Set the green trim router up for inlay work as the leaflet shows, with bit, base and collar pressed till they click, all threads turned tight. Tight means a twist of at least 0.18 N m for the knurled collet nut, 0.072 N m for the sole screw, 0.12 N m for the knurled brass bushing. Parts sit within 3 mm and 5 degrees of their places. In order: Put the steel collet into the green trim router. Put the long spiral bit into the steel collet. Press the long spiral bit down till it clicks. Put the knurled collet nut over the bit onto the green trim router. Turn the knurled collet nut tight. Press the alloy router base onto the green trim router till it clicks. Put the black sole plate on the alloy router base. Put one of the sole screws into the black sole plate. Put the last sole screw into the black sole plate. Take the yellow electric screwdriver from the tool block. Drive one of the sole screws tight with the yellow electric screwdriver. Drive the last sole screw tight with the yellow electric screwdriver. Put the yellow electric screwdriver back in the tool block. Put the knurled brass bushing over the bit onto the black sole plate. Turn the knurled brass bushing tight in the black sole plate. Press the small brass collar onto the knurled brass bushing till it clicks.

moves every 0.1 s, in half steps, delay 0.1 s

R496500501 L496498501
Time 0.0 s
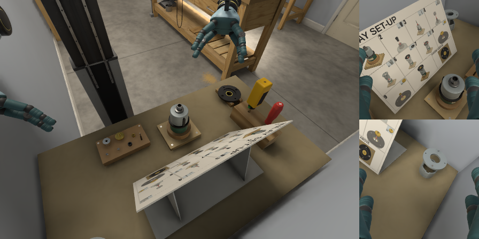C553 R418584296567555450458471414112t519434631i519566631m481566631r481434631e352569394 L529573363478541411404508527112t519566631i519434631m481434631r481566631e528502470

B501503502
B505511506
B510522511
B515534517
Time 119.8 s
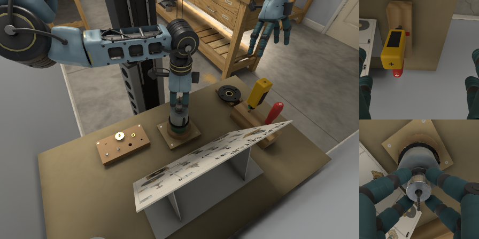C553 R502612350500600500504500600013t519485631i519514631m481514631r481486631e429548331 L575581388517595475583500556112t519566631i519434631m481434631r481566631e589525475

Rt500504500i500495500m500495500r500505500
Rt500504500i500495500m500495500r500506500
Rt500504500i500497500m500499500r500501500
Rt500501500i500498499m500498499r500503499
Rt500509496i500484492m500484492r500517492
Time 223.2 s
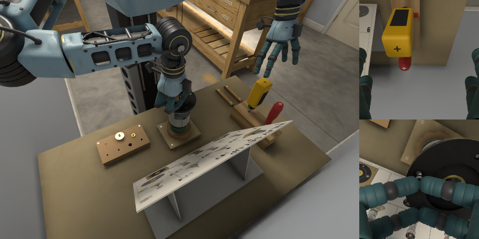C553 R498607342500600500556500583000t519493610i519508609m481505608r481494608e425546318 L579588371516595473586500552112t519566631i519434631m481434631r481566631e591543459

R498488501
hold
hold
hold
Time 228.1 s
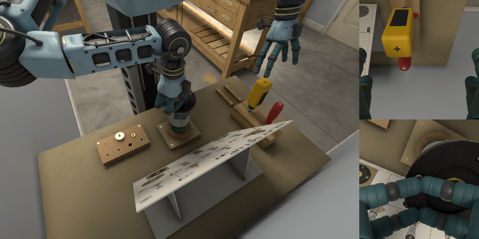C553 R497607342500600499556500583000t519495608i519507609m481505608r481494608e425546318 L579588371516595473586500551112t519566631i519434631m481434631r481566631e591543459

R471420455495520493500t500489502i500509500m500511501r500490501 L492500496513534506500t500490499i500511499m500511499r500490499
R455434427492530490500t500489501i500510500m500512501r500489501 L490500497515538505500t500490499i500510499m500510499r500490499
R444452407490536489500m500509501r500492501 L490500495515540505500t500489500i500511500m500511500r500490500
R438470397487538488500t500497500m500504500r500496500 L490500495514540504500t500488500i500512500m500512500r500489500
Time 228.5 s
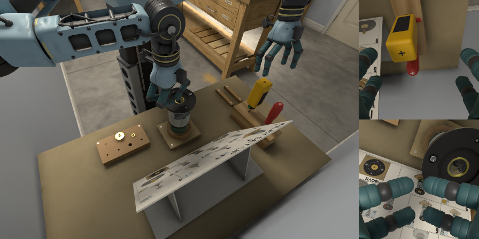C553 R494595336503600497563500578011t519486609i519513609m481513609r481486609e418540318 L578588370508597478594500535088t519552631i519448631m481448631r481553631e591543456

R436478391487538488500m500501500r500499500 L490500495514538504500t500495500i500510500m500510500r500489500
R436482391486538490500 L492500494515538501500t500496500i500504500m500505500r500496500
R436484391486538490500 L492500494515540501500t500497500i500504500m500504500r500496500
R436488391484538491500 L492500494515540501500t500496500i500504500m500504500r500497500
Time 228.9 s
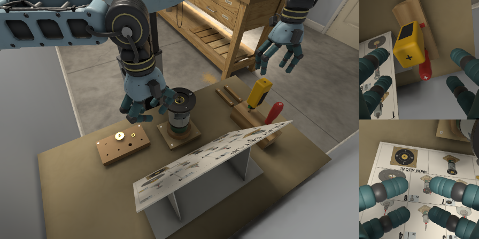C553 R484590318509599489579499562018t519483609i519517609m481517609r481482609e402533324 L576589369502599485599500513067t519542631i519459631m481459631r481542631e591542452

R438490390484538491500 L492500494515540499500t500491499i500513499m500513499r500487499
R440492394483538493500 L490500495515538499500t500497500i500505500m500505500r500495500
R442492400483536495500 L490500497514534497500t500502500i500498500m500498500r500501500
R453494419486530496500 L493500498512528498500
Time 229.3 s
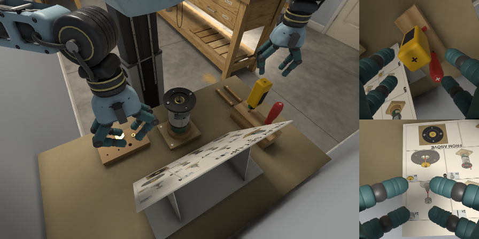C553 R474589299511597479590499543018t519483609i519517609m481517609r481482609e394528330 L575589368499600494599500489052t519535631i519467631m481467631r481534631e590541446

R464496439489522498500 L494500500508522497500t500503500
R479498465493514498500
L499500503502506499500
hold
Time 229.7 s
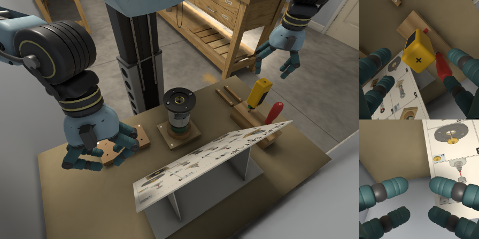C553 R467588286509595471596500529018t519483609i519517609m481517609r481482609e391527332 L574589367500600499597500475061t519539631i519462631m481462631r481539631e589541443

hold
hold
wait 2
R502498506
hold
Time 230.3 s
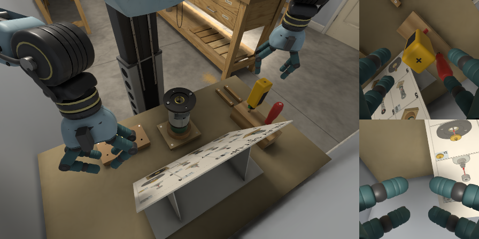C553 R466588286509595471596500528018t519483609i519517609m481517609r481482609e391526332 L574589367500600500597500475062t519539631i519461631m481461631r481539631e589541442

hold
hold
hold
R499498503 L497522497500498500500
L495550491
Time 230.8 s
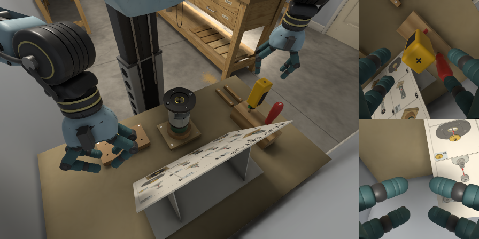C553 R467588286509595471596500528018t519483609i519517609m481517609r481482609e391527332 L574589367500600500597500475062t519539631i519461631m481461631r481539631e589541442

L494582489
L497598492500498500500
L499606498e487534494
L501602502
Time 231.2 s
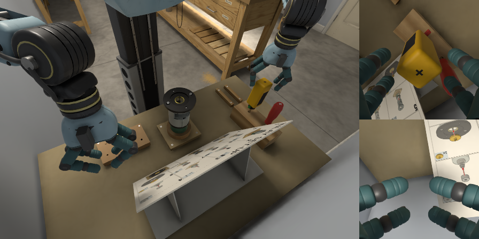C553 R466588286509595471596500528018t519483609i519517609m481517609r481482609e391526332 L573602365500600501597500476062t519539631i519461631m481461631r481539631e587545441

L499584503
L499564503
L499538504497500499500
hold
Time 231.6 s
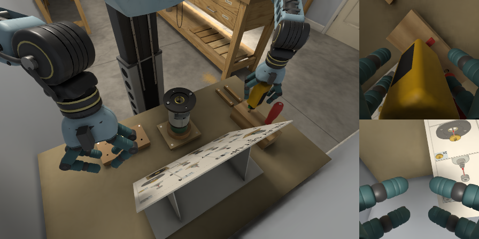C553 R466588286509595471596500528018t519483609i519517609m481517609r481482609e391526332 L573616365500600501597500476062t519539631i519461631m481461631r481539631e585550440

hold
hold
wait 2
Lt500495500i500505500m500505500r500495500
hold
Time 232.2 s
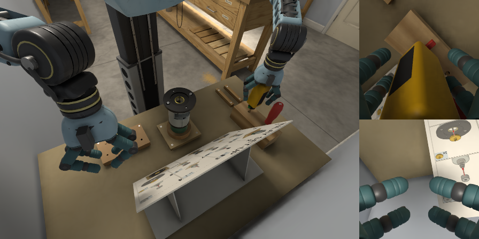C553 R466588286509595471596500528018t519483609i519517609m481517609r481482609e391526332 L573618365500600500597500476062t519539631i519461631m481461631r481539631e585551440

Lt500495500i500505500m500505500
Lt500495500i500505500m500505500r500495500
Lt500495500i500505500m500505500r500495500
Lt500495500i500505500m500505500r500495500
Lt500495500i500505500m500505500r500495500
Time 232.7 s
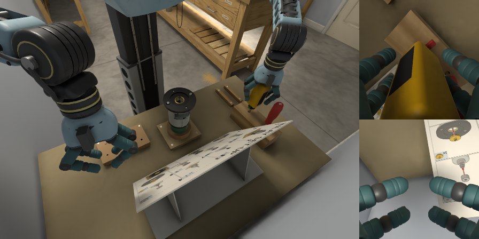C553 R466588286509595471596500528018t519483609i519517609m481517609r481482609e391526332 L573618365500600500597500476048t519532631i519468631m481468631r481533631e585551440

Lt500495500i500505500m500505500r500495500
Lt500495500i500505500m500505500r500495500
Lt500495500i500505500m500505500r500494500
Lt500495500i500505500m500505500r500494500
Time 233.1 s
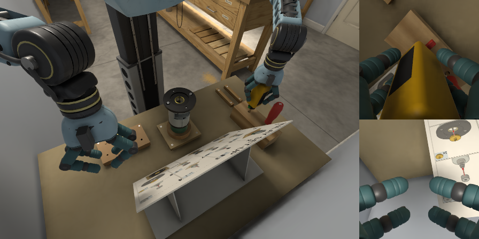C553 R466588286509595471596500528018t519483609i519517609m481517609r481482609e391526332 L573618365500600500597500476037t519526631i519473631m481473631r481527631e585551440

Lt500495500i500505500m500505500r500494500
Lt500495500i500505500m500505500r500494500
Lt500495500i500505500m500506500r500494500
Lt500495500i500505500m500501500r500499500
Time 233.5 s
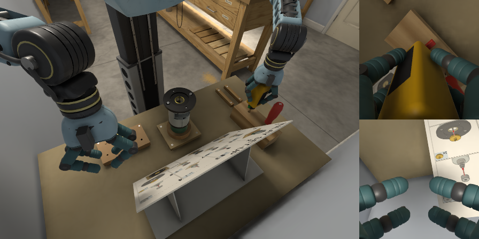C553 R466588286509595471596500528018t519483609i519517609m481517609r481482609e391526332 L573618365500600500597500476024t519519631i519479631m481478632r481521632e585551440

Lt500493497i500511496m500512496r500488496
Lt500480490i500531484m500533483r500467483
Lt500474486i500539476m500542475r500459475
Lm500540476r500461476
Lt499477488m500538477
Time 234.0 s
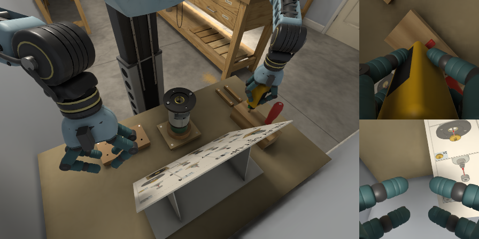C553 R466588286509595471596500528018t519483609i519517609m481517609r481482609e391526332 L573618365500600500597500476017t520515630i519482630m481481631r481518631e585551440

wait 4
L501494504
hold
hold
hold
L499474504
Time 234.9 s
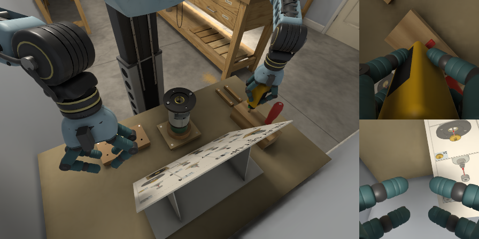C553 R466588286509595471596500528018t519483609i519517609m481517609r481482609e391526332 L573618365500600500597500476017t520515630i519482630m481481631r481518631e585551441

L499448504
L501412504
L501390502t499476487i500539475m500540475r500460474
L499388503t499473485i500542470m500544470r500457469
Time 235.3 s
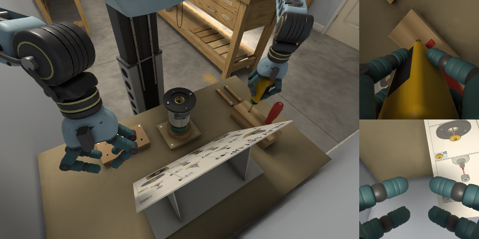C553 R466588286509595471596500528018t519483609i519517609m481517609r481482609e391526332 L573609365500600500597500476017t520515630i519482630m481481631r481518631e586549441

L499402503t499470482i500545465m500547465r500454464
L499436503t499469480i500546462m500548462r500452461
hold
Lt498470481
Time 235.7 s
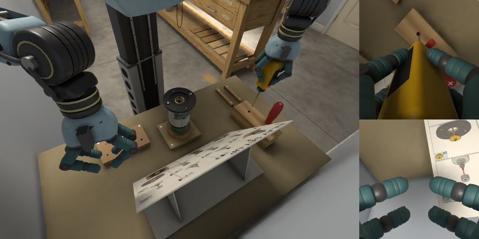C553 R466588286509595471596500528018t519483609i519517609m481517609r481482609e391526332 L573594365500600500597500476016t520515629i519483630m481481630r481518631e588543441

hold
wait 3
L499498504
L499500504
hold
